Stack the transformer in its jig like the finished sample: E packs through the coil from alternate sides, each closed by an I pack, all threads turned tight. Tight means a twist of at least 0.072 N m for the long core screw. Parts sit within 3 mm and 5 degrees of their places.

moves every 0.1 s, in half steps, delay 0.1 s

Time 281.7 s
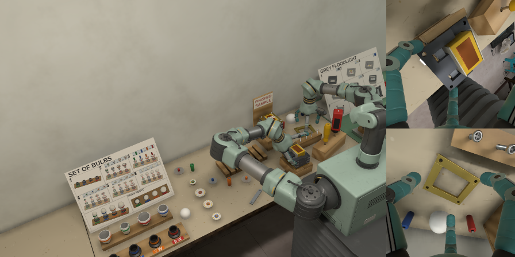C539 R617823630500600500402500479101t500442647i550529647m450529647e664749578 L580805560545587522578450538136t500612626i553477648m446476648e502735503

L504496498
hold
hold
hold
L500498497i510494500m491495500
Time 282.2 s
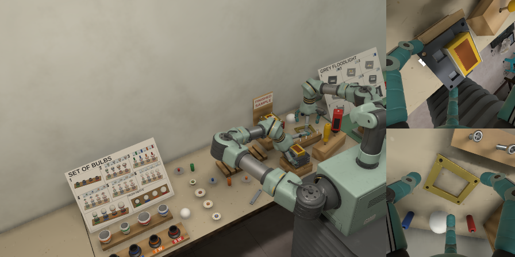C539 R617823630500600500402500479101t500442647i550529647m450529647e664749578 L581805560545587522578450538136t500612626i553477648m446476648e502735503

Li513493499m489494499
Li516491497m486492498
Li511492497m491493498
Li501495499m499495499
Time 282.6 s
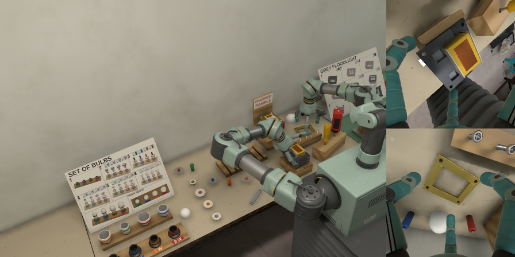C539 R617823630500600500402500479101t500442647i550529647m450529647e664749578 L581805560545587522578450538142t500612626i566469647m435469647e503735503

Li495497500m504497500
hold
Li496500501
Li498500500m502499500
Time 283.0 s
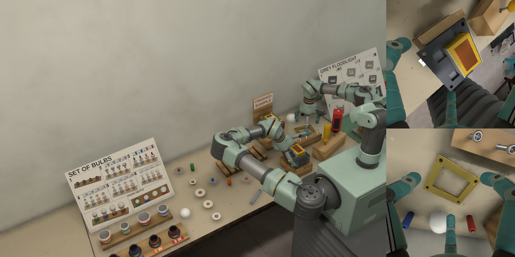C539 R617823630500600500402500479101t500442647i550529647m450529647e664749578 L581805560545587522578450538142t500612627i562465647m438465646e503735503

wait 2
L491496486
L485496472
L497496443
L519496420
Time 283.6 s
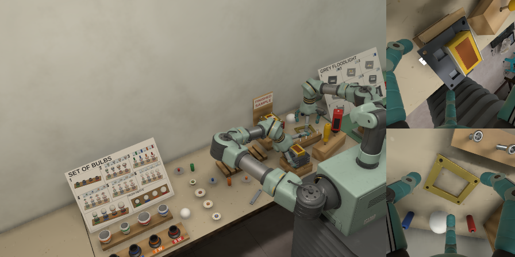C539 R617823630500600500402500479101t500442647i550529647m450529647e664749578 L580805559545587522578450538142t500612626i561465646m439465646e501735501

L539496413
L548496424
L550498454
L547498484
